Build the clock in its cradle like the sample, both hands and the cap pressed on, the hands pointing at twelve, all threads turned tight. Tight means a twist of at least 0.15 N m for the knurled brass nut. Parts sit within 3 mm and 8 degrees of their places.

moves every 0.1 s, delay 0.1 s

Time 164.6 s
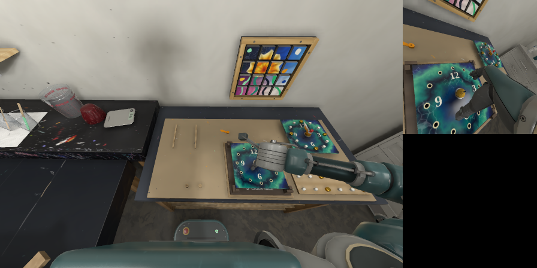C554 R562636316500600500572500570096t516488623i523604625m506602625r490540566l479539560e617570263 E500554

Rt499500500m500503500
B499497500
B498491500
B496484500
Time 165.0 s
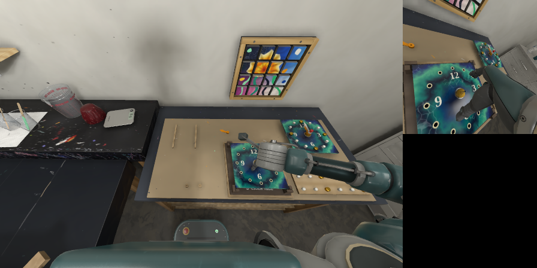C554 R562636316500600500572500570096t515488623i523605625m506606625r490540566l479539560e618570263 E500554

B494477500
B491471499
B490465499
B489461500
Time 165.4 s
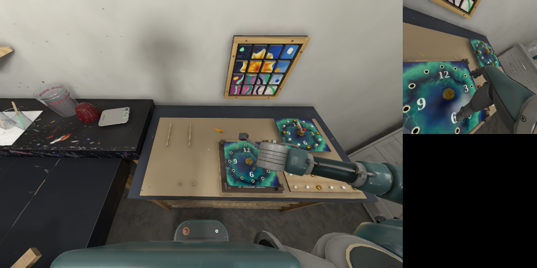C554 R562636316500600500572500570096t515488623i523605625m506606625r490540566l479539560e618570262 E500554

R498499499 B488457500
B487453500
B486450499
B486448500
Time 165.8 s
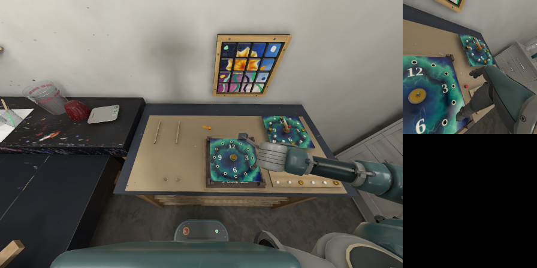C554 R562636316500600500572500570096t515488623i523605625m506606625r490540566l479539560e618570263 E500554

B486447500
B486447500
B485448499
B486449499
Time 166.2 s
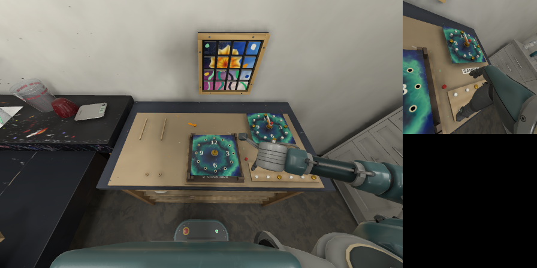C554 R562636316500600500572500570096t515488623i523605625m506606625r490540566l479539560e617570263 E500554

B486451499
B488454500
B488459500
B490463500
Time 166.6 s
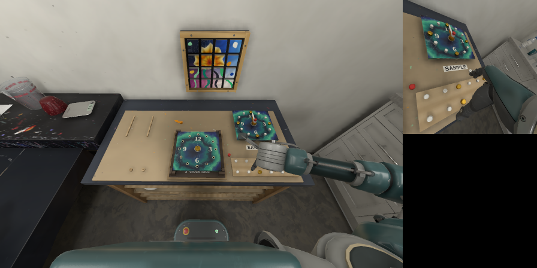C554 R561636316500600500572500570096t515488623i523605625m506606625r490540566l479539560e614571264 E500554

B491469500
B493474500
B494481500
B496487500
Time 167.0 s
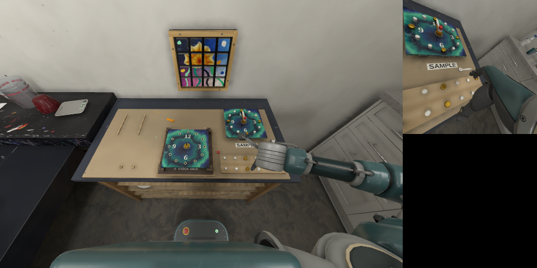C554 R561636316500600500572500570096t515488623i523605625m506606625r490540566l479539560e616571264 E500554

B498493500
hold
hold
hold
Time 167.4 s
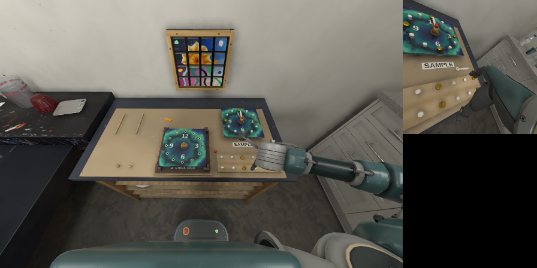C554 R561636316500600500572500570096t515488623i523605625m506606625r490540566l479539560e617571264 E500554

hold
R504501501500497500500t500503501i500498501m500499500
R507502503500494500500t500509502i500493501m500494500
R510504504500492500500t500514501i500488501m500488500
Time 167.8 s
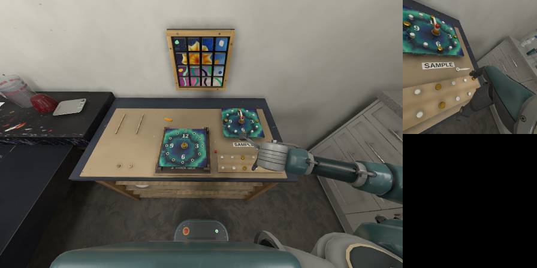C554 R563637317500600500570500572096t515489623i523603625m506605625r490540566l479539560e618570262 E500554

R511504504500491500500t500512501i501489500m500488500
R513505504501490500500t500508500i501490499m500488500
R514505503501488500500i500490500m500488500
R515506502501487500500t500502498i500489500m500488500
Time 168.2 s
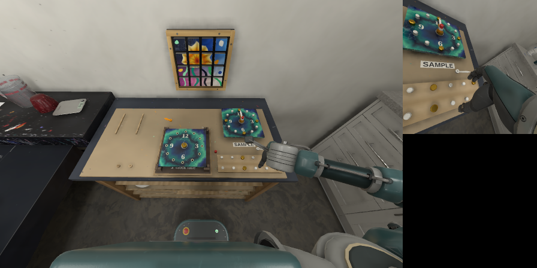C554 R569639319500600500558500582067t515504625i524586625m506587625r490540566l479539560e621565253 E500554

R515505502500487500500t500508499i500488500m500488500
R515506501500487500500t500510500i500488500m500488500
R514506499500487500500t500511500i500495500m500495500
R514506498501487500500t500511500i500495500m500495500
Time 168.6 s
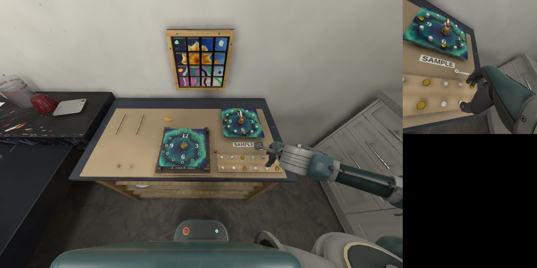C554 R574642320500600499543501590046t515512624i524573626m506574625r490540566l479539560e622562247 E500554

R514506497501487500500t500502500i500498500m500499500
R514506496501487500500t501505499i499494499m500494499r500500499l500500499
R513506494500487500500t500501500i500499500m500498500r500499500l500499500
R512506493500488500500t500504500r500500501l500500501
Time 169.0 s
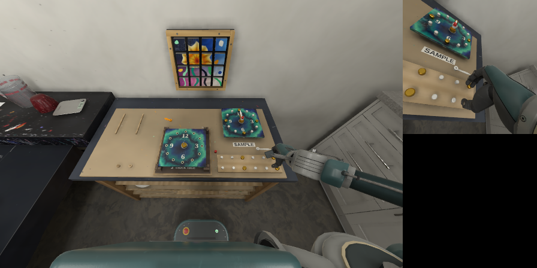C554 R581645318500600500523500597033t515520624i523568625m506569625r490540565l479539559e623556238 E500554

R511505493500488500500t500505500i500499500m500498500r500500501l500501500
R510505493501490500500t501515497i499493498m500493498r500500498l500501498
R508504493501491500500t500501500i500500499m500500499r500500499l501500500
R506504493500492500500i500504501m500503501l500499501
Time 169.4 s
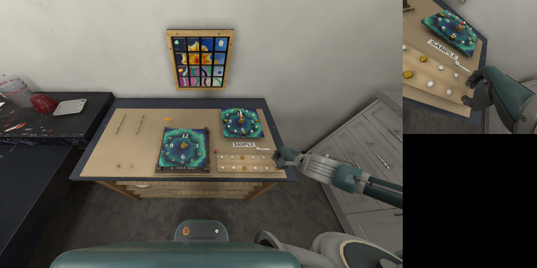C554 R586647316500600500509500600020t516530623i523565624m506565624r490540565l479539559e623553233 E500554

R505503494500493500500r500500501
R504502495500495500500
R503501496500497500500
hold
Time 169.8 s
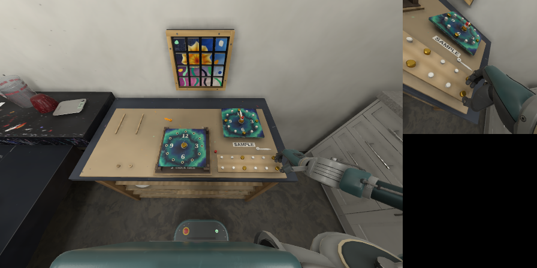C554 R588648314500600500501500600031t515524624i523570626m506569626r490540566l478539560e623551231 E500554

hold
hold
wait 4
R497506498500499499500t500502500i500498500m500498500
R497513497t501509499i500494499m500495499r500500499l501501499
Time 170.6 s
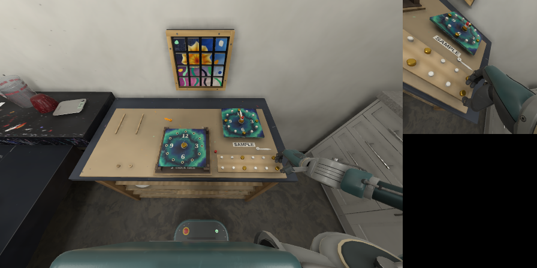C554 R588648314500600500500500600031t515524624i523570626m506569626r490540566l478539560e623551232 E500554

R497515497t500502500i500497499m500498499r500501500l501500500
R498512498t500508498i500495498m500495498r500500499l500500499
R499506499t499498500i500501500m500501500r500500501l500500501
R499502499
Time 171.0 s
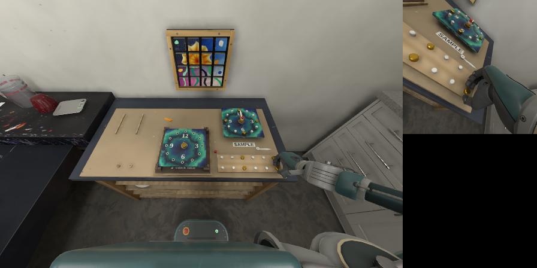C554 R587654313500600500500500600018t515531623i523564624m506564624r490540565l479539559e623553234 E500554

Rt500496501
Ri501503502m500502501
Rl500500499
Ri501504501
hold
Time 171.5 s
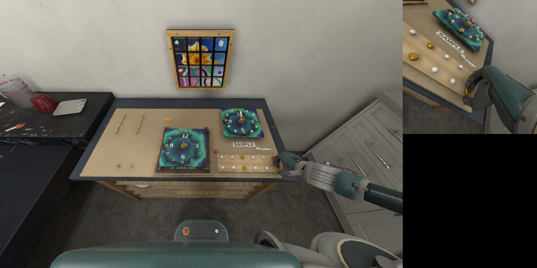C554 R587654313500600500500500600024t515527624i524565625m506567625r490540566l479539559e623553234 E500554

Ri501505501
Rt500502500i500500501m500498500
R499501500t500504500i500497500m500496500
R499500500t500504500i500496500m500495500
Rt500504500i500495500m500495500
Rt500503500i500495500m500495500
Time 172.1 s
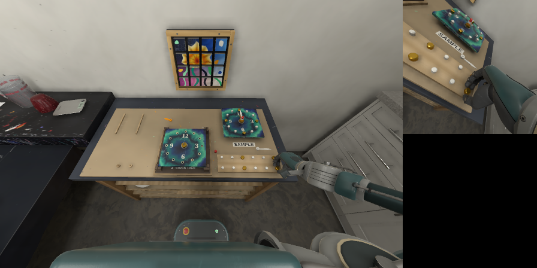C554 R587654313500600500500500600018t515530624i524563625m506563625r490540566l479539559e623553234 E500554

Rt500504500i500494500m500495500
Rt500499500i500493499m501500500
Ri500493499m500501500
Rt500502499i499498499m500498499
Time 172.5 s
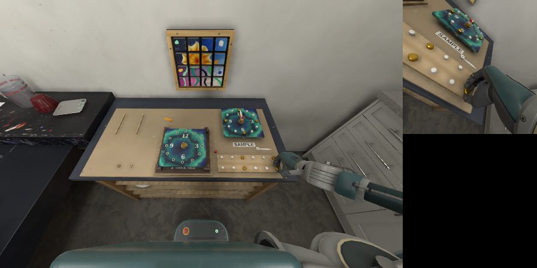C554 R587654313500600500500500600013t515532625i524559626m506560626r490540566l479539559e623553234 E500554

Rt501510498i499497499m499495499r500500499
Rt501516496i498494498m500493497r500500497l501500497
R499498498t501518494i498491497m500491496
R499495498r500500497
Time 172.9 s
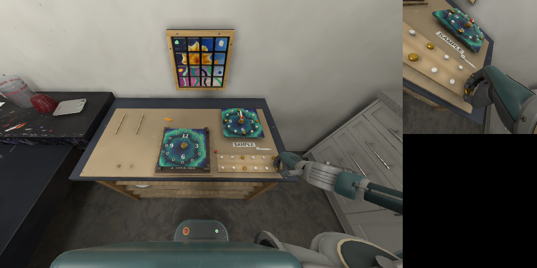C554 R587654313500600500500500600010t516533624i524558626m506559626r490540565l479539559e623553234 E500554

R499491499i498491497m499490496r500500497l501500498
R497488500t501516495r500500497l500500498
R491487503r500500497l500500498
R482489507r500500497l500500498
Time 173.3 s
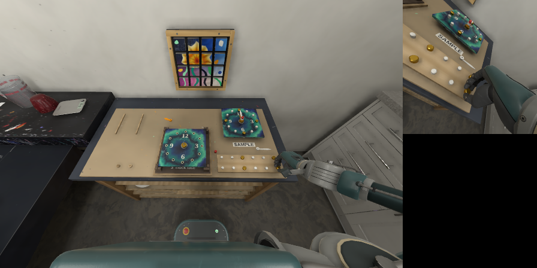C554 R587651313500600500500500600009t515534624i524557626m506559626r490540561l479539555e623552232 E500554

R470489513
R460489516r500501498l500501498
R450490521
R443493524
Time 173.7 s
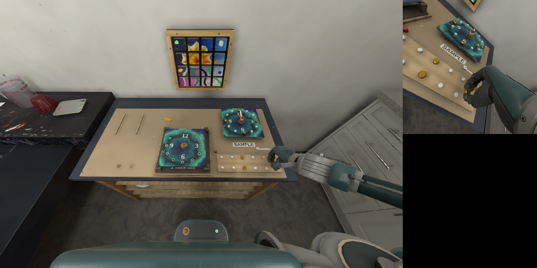C554 R574646319500600500500500600009t515533624i523557626m506559626r491540558l479540553e623559242 E500554

R438495526r499501499l500501499e489531556
R436494527e482531561
R436494528e476530562
R436495527r500501499l500501499e469530560
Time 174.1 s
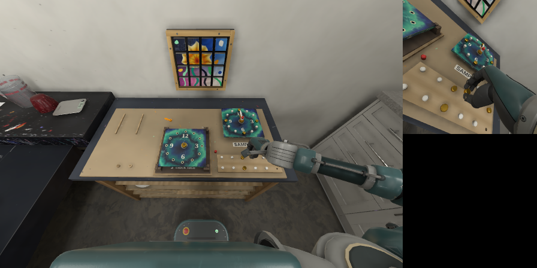C554 R549643330500600500500500600009t515533624i523557626m506559626r490541557l478541551e616572266 E500554

R436494527e463525559
R436493526e458521556
R436494526e453518553
R436494527e449515548
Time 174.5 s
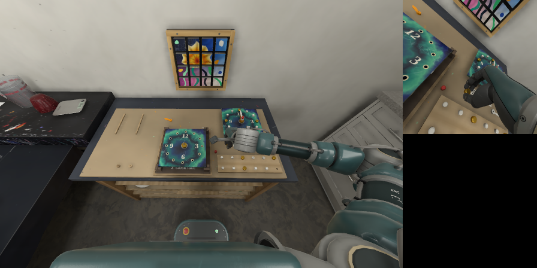C554 R523641341501600500500500600009t515533624i523557626m506559626r490542556l478542551e598582290 E500554

R436495527e446512543
R436496527e444509538
R439498525e444507532
R443500523e447505525
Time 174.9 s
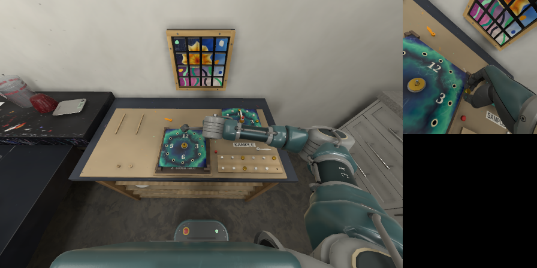C554 R500640351501600500500500600009t515533624i523557626m506559626r490542556l478542551e581585303 E500554

R452502520
R462504516
R473505511
R481504507
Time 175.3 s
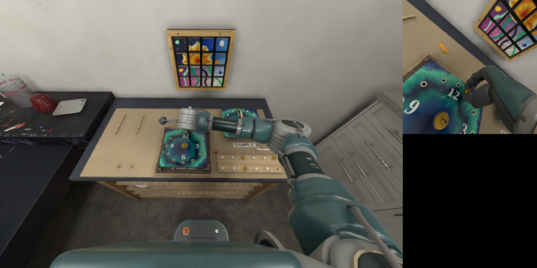C554 R481641359501600500500500600009t515533624i523557626m506559626r490542556l478542551e562587311 E500554

R490502503t500517494i499492497r500501499
hold
hold
hold
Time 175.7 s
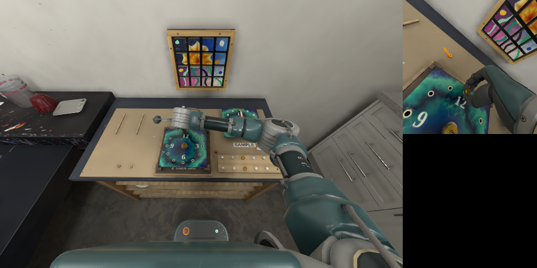C554 R476642361501600500500500600009t515534624i524556625m506559626r490543556l478542551e556588312 E500554

hold
R499499499
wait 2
R499500500
R499501500
R499503500i498494498m500490495
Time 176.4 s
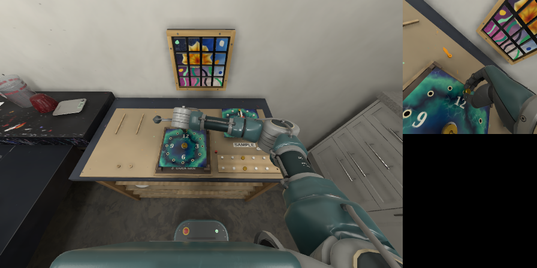C554 R476642362501600500500500600009t515534624i524556625m506559626r490543556l478542551e556588312 E500554

R499504499
R499504499
R499503499
R499503499
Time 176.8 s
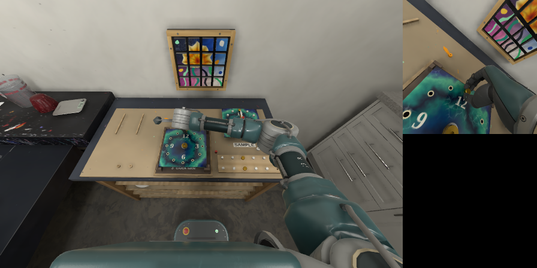C554 R476643362501600500500500600009t515534624i524556626m507559626r490543556l478542551e556589312 E500554

R499503499
R499502499
hold
hold
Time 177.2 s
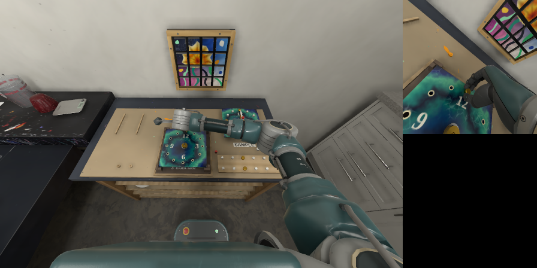C554 R476644362501600500500500600009t515534624i524556626m507559626r490543556l478542551e556589311 E500554

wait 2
R499500499t501508498i499496499m500494498
R499501499t501500500i500499500m500499500
Rt500499500i500501500m500501500
Rt500499500i500502500m500502500
Rt500499500i500503500m500502500
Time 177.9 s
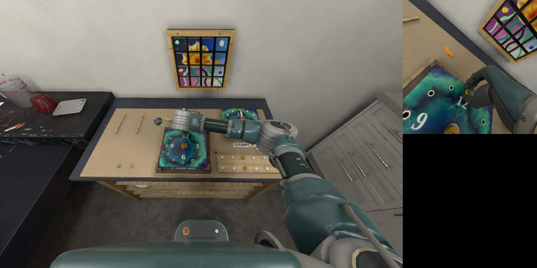C554 R476645362501600500500500600012t515531625i524557626m507561626r490543556l478542551e556590311 E500554

Rt500498500i500503500m500503500
Rt500492500i500510500m500509500r500499504l500499503
Rt500494500m500509499r500499503
R499496499t500497500m500505500r500498506l501498506
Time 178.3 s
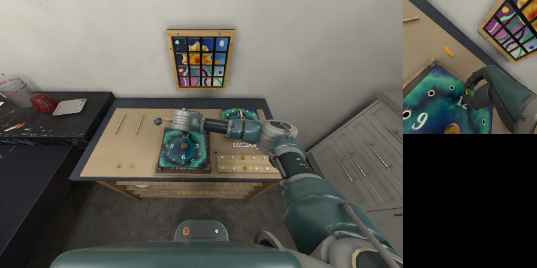C554 R476645362501600500500500600024t515527625i524565626m507567626r490542558l478541552e556590311 E500554

R499492499r500499504l500499503
R500488499m500499500l500500503e502492503
R501488498r500500502l500500502
R508492495m500499500r500500502
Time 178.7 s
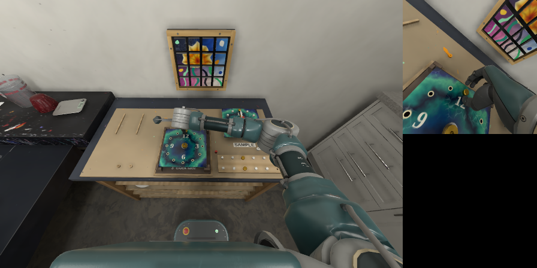C554 R476642362500600501500499600029t515525625i524569626m507569626r490541562l478540557e556588312 E500554

R518498490r500500502
R530501484r500500502l501500501
R539502479
R549503474e550497480
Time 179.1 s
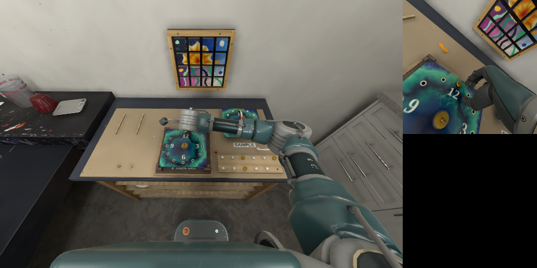C554 R487641356500600501500499600028t515525625i524569626m507569626r490541565l479540559e568588308 E500554

R555504471r500499501l500499501e556494474
R559505468e558492467
R561505467e557491460
R561505468e556488454
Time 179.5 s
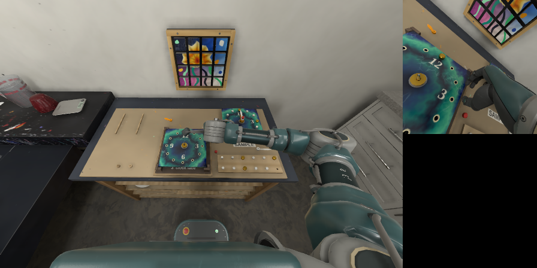C554 R511642344500600501500499600028t515525625i524569626m507569626r490540566l479539559e591585295 E500554

R561506468e552484450
R561506468
R561506468
R561505468
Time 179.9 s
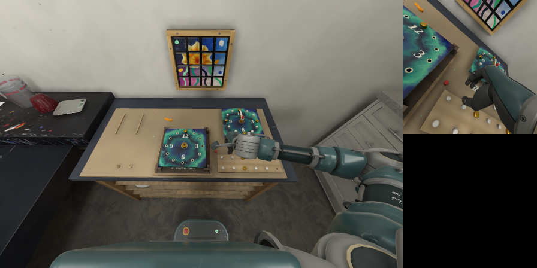C554 R536645331500600501500499600028t515525625i524569626m507569626r490540566l478539559e611577273 E500554

R561506468
R559505469
R554505471
R546504476
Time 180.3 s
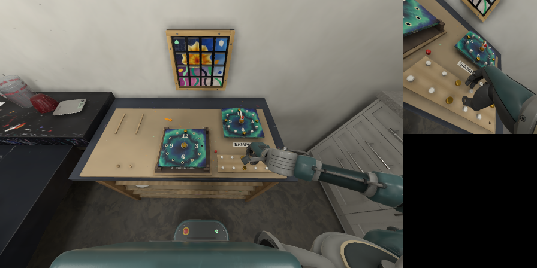C554 R561647319500600500500500600028t515525625i524569626m507569626r490540566l478539559e621564249 E500554

R537503481
R527502486
R518501490
R509501495
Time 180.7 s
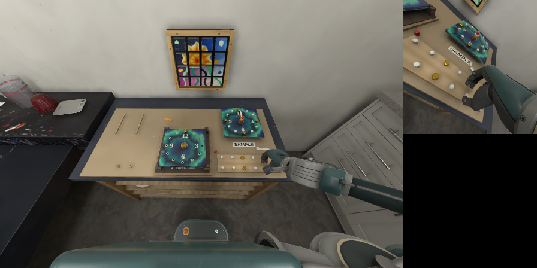C554 R573649314500600500500500600028t515525625i524569626m507569626r490540566l478539559e623557239 E500554

hold
hold
hold
hold
R499505499t500501500i500498500m500499500
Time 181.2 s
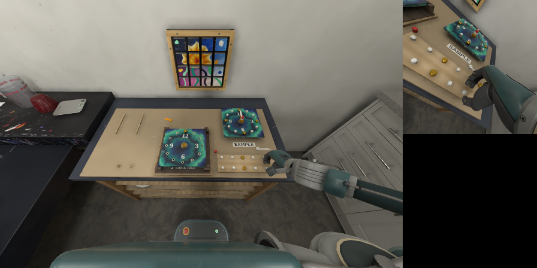C554 R574649313500600500500500600028t515525625i524569626m507569626r490540566l478539559e623556237 E500554

R499511500t501506499i499495499m500497499r500500499
R499513500t500503500i500496500m500497500r500501500
R499510500t500504499i500497499m500498499
R499505499t500509498i499495499m499495499r500501498l500501498
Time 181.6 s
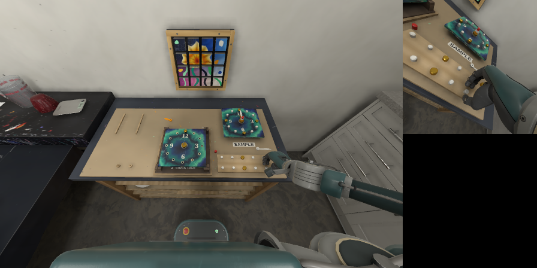C554 R574652313500600500500500600021t515529624i524565625m507566625r490540566l478539559e623557239 E500554

Rt500501500i500499500m500499500r499500500l501500500
Rt500503499i500498499m500498499r500500499l501500499
Rt500495501i500502500m500501500r500499501l500500501
Ri500503501m500501501l500500501
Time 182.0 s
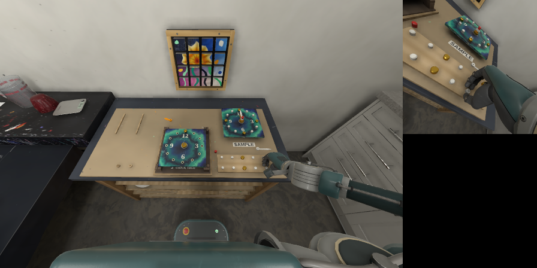C554 R574654313500600500500500600014t515533623i524562624m506563624r490540565l479539559e623558240 E500554

Ri500503501r500500501
hold
hold
Rt500504500i500496500m500495500
hold
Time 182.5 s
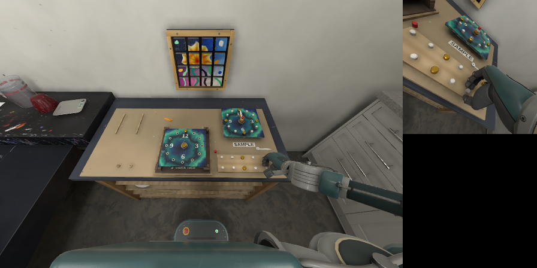C554 R574654313500600500500500600019t515529624i523563625m506564625r490540566l479539560e623558240 E500554

Rt500504500i500496500m500495500
Rt500503500i500495500m500495500
Rt500499500i500495500m500495500
Ri500494500m500495500
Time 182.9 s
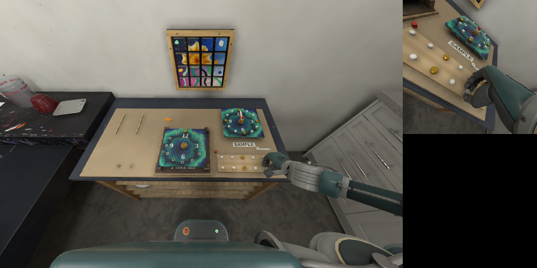C554 R574653313500600500500500600010t515533624i524559626m506557626r490540566l479539560e623558240 E500554

Ri500493499m500500499
Ri500492499
R499501498t500506498i499496498m500496498r500500499l500500499
Rt501513497i498495498m500492498r500500497l500500497
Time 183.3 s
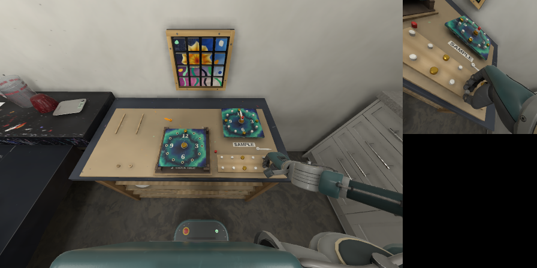C554 R574653313500600500500500600007t515532624i524553626m506556625r490540566l479539560e623558239 E500554

Rt501517495i498494497m499491497l501500497
Rt501514496r500500497
Rt501514495i498493497m499491496r500500497l501501498
Rr500500497l501500498
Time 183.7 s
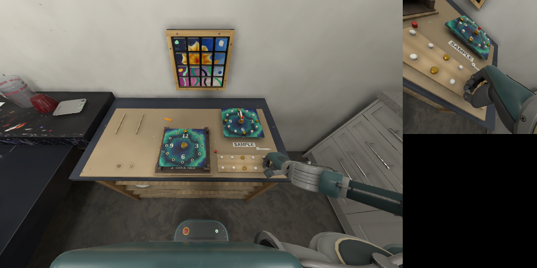C554 R574654313500600500500500600003t516535624i523552625m506555625r490540563l479539557e623558240 E500554

R500499499t501515495m500490495r500500497l500500498
R499497499i499493497r500500497l500500498
R499493499
R499488499t499509497i499496498m499491496r500501498l500501498
